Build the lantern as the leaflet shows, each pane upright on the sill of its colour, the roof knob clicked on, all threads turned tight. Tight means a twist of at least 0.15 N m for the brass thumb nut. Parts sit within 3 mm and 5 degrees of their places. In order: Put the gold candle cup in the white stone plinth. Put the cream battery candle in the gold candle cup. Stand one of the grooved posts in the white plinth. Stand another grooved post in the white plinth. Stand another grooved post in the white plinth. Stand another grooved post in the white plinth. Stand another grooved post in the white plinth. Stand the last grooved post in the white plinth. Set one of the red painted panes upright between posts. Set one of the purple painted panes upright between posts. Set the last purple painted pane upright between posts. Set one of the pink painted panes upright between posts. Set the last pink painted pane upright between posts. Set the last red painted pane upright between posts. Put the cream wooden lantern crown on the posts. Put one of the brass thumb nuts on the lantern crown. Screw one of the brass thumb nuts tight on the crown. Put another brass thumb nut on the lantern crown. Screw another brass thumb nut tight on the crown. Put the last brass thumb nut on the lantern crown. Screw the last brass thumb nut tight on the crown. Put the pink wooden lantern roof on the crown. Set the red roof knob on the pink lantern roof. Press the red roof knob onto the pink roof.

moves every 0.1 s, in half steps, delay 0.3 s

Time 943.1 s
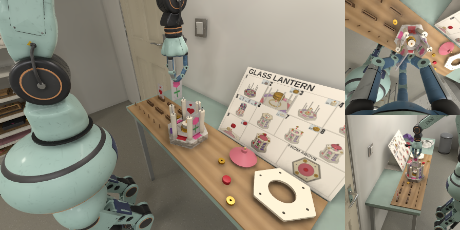C536 R500566400500600500560500420000t500491646i505504646m495504646e441449368

R500512500
R500508500
hold
hold
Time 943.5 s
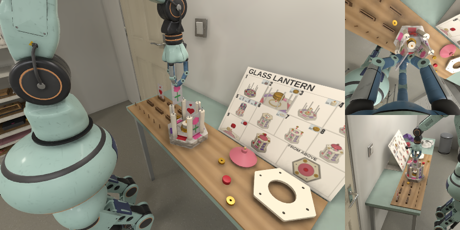C536 R500571400501600501561501421000t500491646i505504646m495504646e443450369

hold
hold
R500518500
R500536500
R500550500
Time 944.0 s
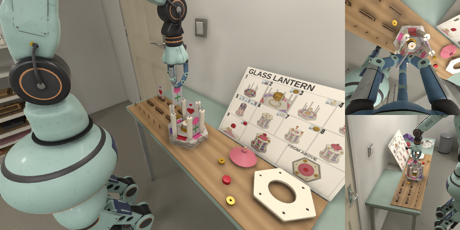C536 R500572400501600501561501421000t500491646i505504646m495504646e443450369

R500556500
R500558500
R500556500
R500552500
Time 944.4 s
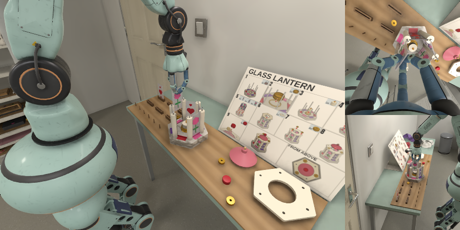C536 R500582400500600501561501421000t500491646i505504646m495504646e449454373

R500546500
R500534500
R500522500
R500510500
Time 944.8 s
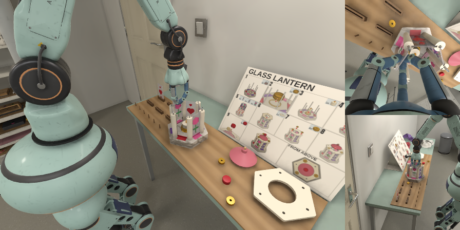C536 R500594400500600501561501421000t500491646i505504646m495504646e457459377

hold
hold
hold
hold
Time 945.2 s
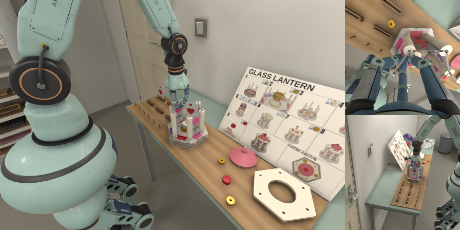C536 R500596400501600502561501421000t500491646i505504646m494504646e459460378

Rt500513493i484490489m515491489
R500500500t500501500i499500500m501500500
Rt500498500i502501500m498501500
R500500500t500496500i503502500m497502500
Rt500494499i506503499m495502499
Rt500494500i506502500m495502500
R500498500t500498500
R500484500m497501501
R500462500
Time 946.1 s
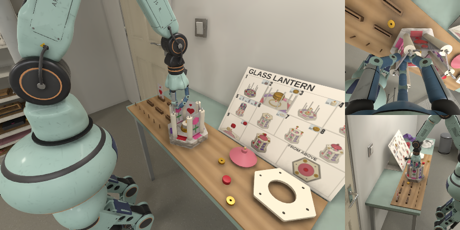C536 R500596400501600502561501421009t500485646i509507646m491507646e459460378

R500440500
R498426501t500497500i504502500m496502500
R495430513500492500500t500493500i507504500m493504500
R488446532500480500500
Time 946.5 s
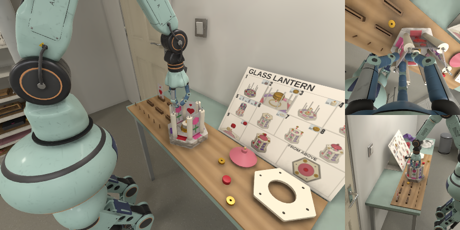C536 R500591400501600502561501421014t500484646i513508647m487508646e454456375

R478470561498462501500
R468490588498446501500
R463508605500436500500
R462520608500432500500
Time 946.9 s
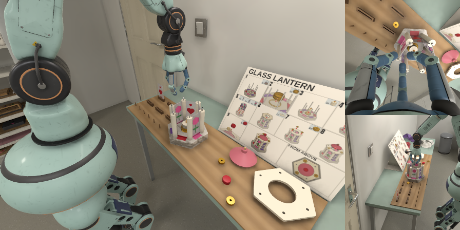C536 R498577405501600502569501428028t500478646i519511647m481511646e446452373

R460528609500430500500
R460532609501432502500
R460536609501432502500
R461538606500434500500
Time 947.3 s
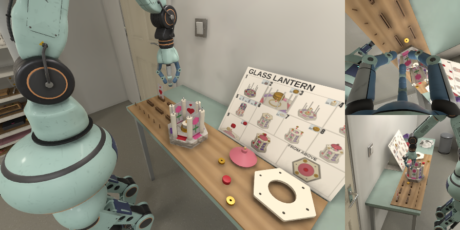C536 R490579427501600500595499469030t500477646i520512647m480512647e447456384

R462542604500436500500
R464542598503438501500
R467540586503446501500
R475534569501456502500
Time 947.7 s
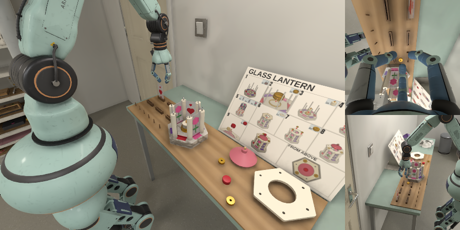C536 R481587451500600499598500519030t500477646i520512647m480512647e449465400

R483526548501470502500
R489520529502482499500
R495512513502490499500
hold
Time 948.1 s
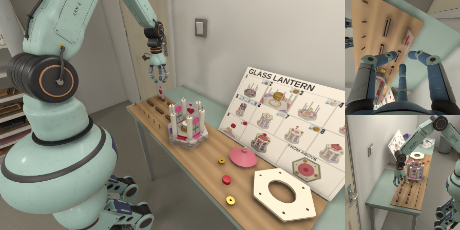C536 R475594467500600499585501552030t500477646i520512647m480512647e449472409

hold
hold
hold
hold
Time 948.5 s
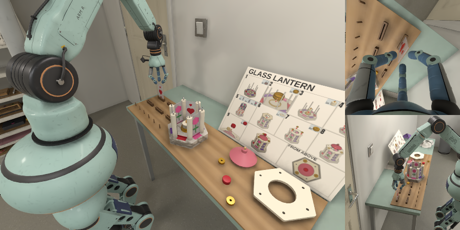C536 R474597471500600499580501560030t500477646i520512647m480512647e449475413

hold
R503512501
R503524501500502500500
R501528502
R500526500t500504500i495497500m504497500
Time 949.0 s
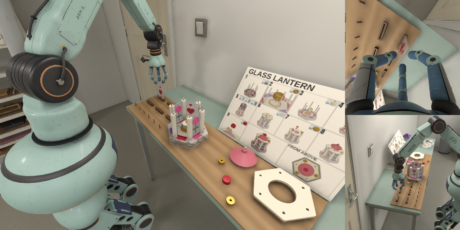C536 R474598471500600500580501559030t500477646i520512647m480512647e449476413

R499522498
R499516498t500505500m504497500
R497510499t500504500i495497500m505498500
Rt500504500i495497500m505498500
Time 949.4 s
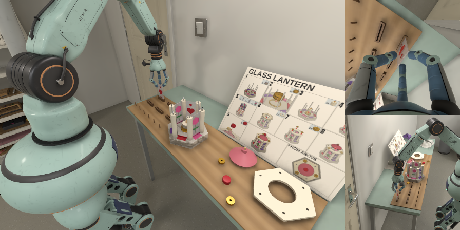C536 R474603471500600499581501559026t500479646i518510647m482511647e450478415

R500500500t500504500i495497500m505498500
Rt500504500i495497500m505497500
Rt500504500i495497500m504497500
Rt500505500i495497499m505497499
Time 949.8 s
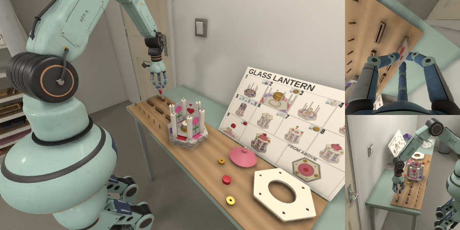C536 R474605471500600499581501559014t500484646i512507647m487508647e450479416

Rt500505500i494497499m505497499
Rt500499500i499499499m505497500
Rt500502499i498498499m501499499
Rt500511494i487491491m512492492
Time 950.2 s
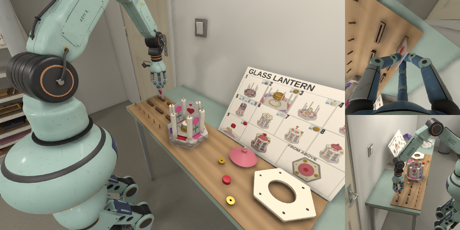C536 R474605471500600499581501559004t500489647i508505647m492505647e450479416

Rt500522488i476486481m522487482
Rt500526483i470482473m528483474
R500496500m528483475
R500480500
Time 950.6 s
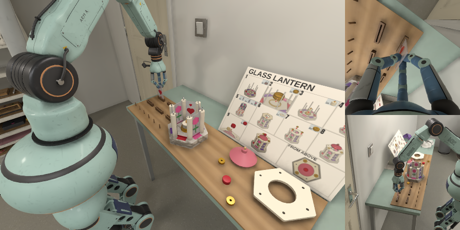C536 R474605471500600499581501559001t500490647i506504647m494504646e450479416

R500458500
R499432498
R502410495500498500500
R508406474500496500500
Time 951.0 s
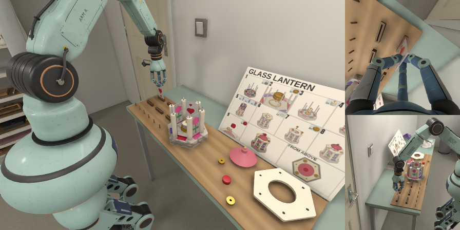C536 R474600471500600500581501559000t500491646i505504646m495504645e449477414

R516408449500492500500
R523422425500488500500
R527434410498486501500
R530446402498484501500
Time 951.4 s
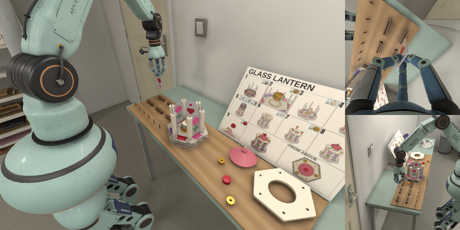C536 R476580465500600500579500561000t500491646i505504646m495504645e446465402

R531454397498482501500
R532462394498482501500
R533466392497484499500
R533470390497484499500
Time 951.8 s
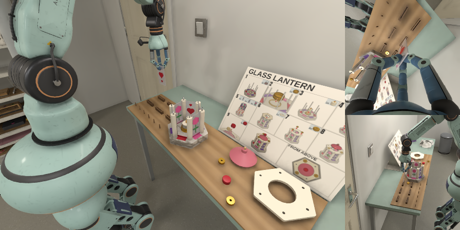C536 R481569447500600501572500569000t500491646i505504646m495504645e443457389

R533474390498482501500
R534480389498480501500
R534484389497482499500
R536488388497482499500
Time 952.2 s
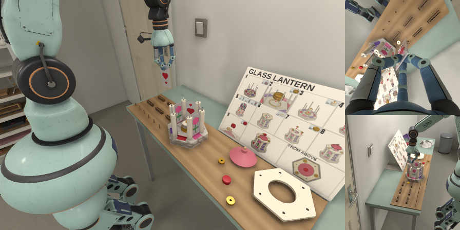C536 R488561423500600501563500578000t500491646i505504646m495504645e438450374

R535492386497482499500
R533500390497482499500
R531508397497484499500
R526520417497488499500
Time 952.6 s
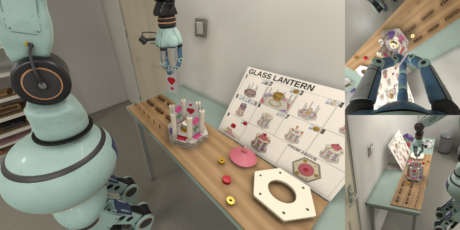C536 R497558396499600501550499587000t500491646i505504646m495504645e432447363

R519528442497490499500
R510530469
R503526488
R501516497
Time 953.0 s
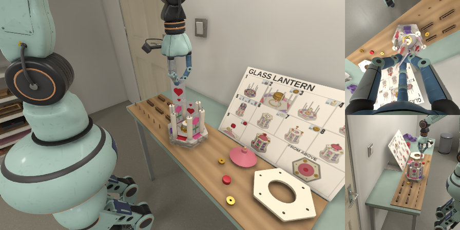C536 R502560379500600501542499591000t500491646i505504646m495504645e433447362

hold
hold
hold
hold
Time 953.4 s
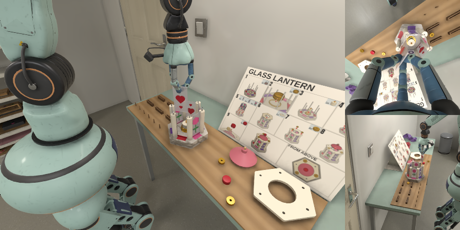C536 R503565377500600500540500592000t500491646i505504646m495504645e437447362

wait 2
R500510500499500503500
R501522502500498504500
R501524502
R500520500499500503500
R500516500
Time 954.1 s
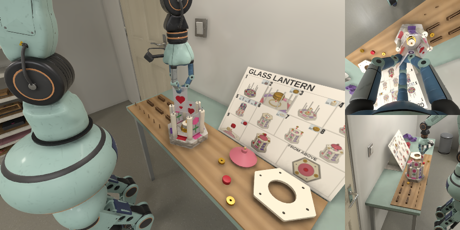C536 R503566377499600500540501592000t500491646i505504646m495504645e438448362

R501512502
R500508500
hold
hold
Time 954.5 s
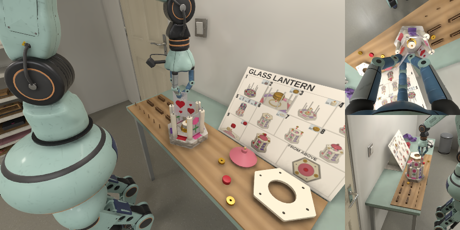C536 R503571377497600499539502592000t500491646i505504646m495504645e442449364

hold
hold
R500518500
R500536500
R500550500
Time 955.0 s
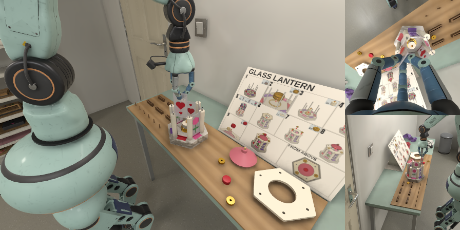C536 R503571377497600499540502592000t500491646i505504646m495504645e443449364

R500556500
R500558500
R500556500
R500552500
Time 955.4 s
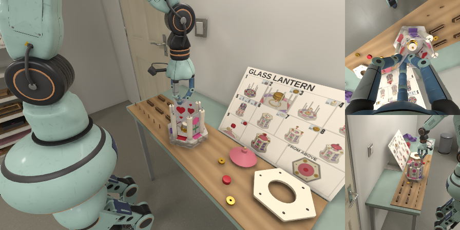C536 R503580377497600499540502592000t500491646i505504646m495504645e450452365

R500548500
R498534501
R498520501
R500510500
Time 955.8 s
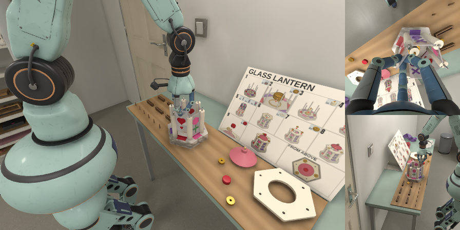C536 R503592377497600499539502592000t500491646i505504646m495504645e459457368

hold
hold
hold
hold
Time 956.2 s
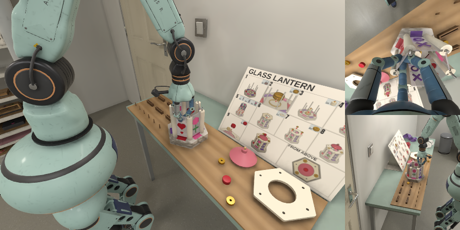C536 R503596377497600499539502592000t500491646i505504646m495504645e461459369

Rt500512493i484490489m515491489
R500494500t500501500i499500500m501500500
R500478500t500498500i502501500m498501500
R500460500t500496500i503502500m497502500
R500446500t500495499i506503499m495502499
R500442500t500495500i506502500m495502500
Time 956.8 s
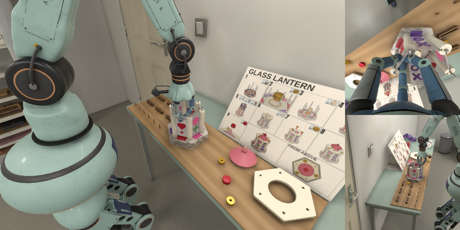C536 R503594377497600499539502592003t500489647i506505647m493506646e459458368

R500452500t500498500
R500468500m497501501
R500486500
hold
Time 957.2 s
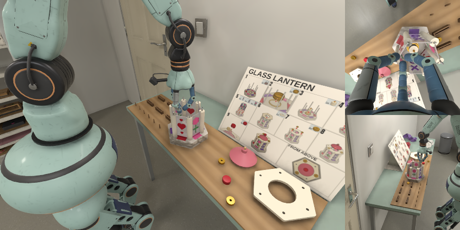C536 R503582377497600499540502592014t500484646i512508646m488508646e451453366

hold
Ri501500500m499500500
Rt500486504i513507504m487507504
Rt500457505i541523505m459523505
Rt500429495i559534497m434538493
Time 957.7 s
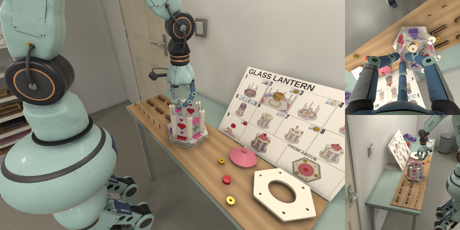C536 R503581377497600499540502592015t500484646i513508647m487508646e449452365

Rt500425479i562536484m438536484
Rt500449477i549528476m453527476
Rt500474482
hold
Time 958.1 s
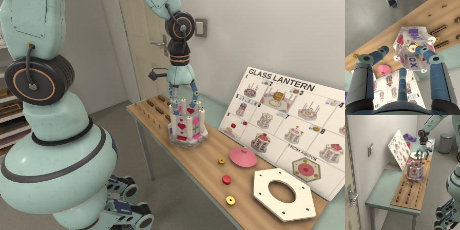C536 R503581377497600499540502592095t500444652i547527653m452528653e449452365

hold
R514498487500496500500t500502502i487493510m513493510
R533498471500494500500t500517512i483491512m516491512
R555504452500490500500
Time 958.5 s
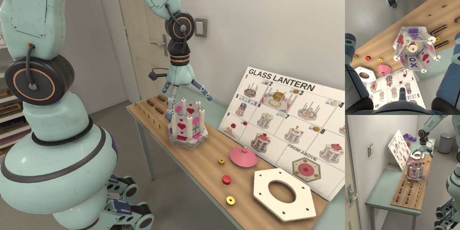C536 R503581377497600499540502592142t500398634i594554630m406554630e449452365

R571514438500486500500
R580522430502482499500t500503502
R585526427501482497500
R586530425498482496500
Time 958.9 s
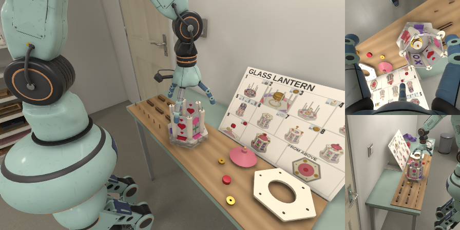C536 R510581371497600499535502594142t500406640i581547640m419547640e454454364

R586532425498482496500
R587532426499482498500
R585534427499482498500
R583538428498482496500
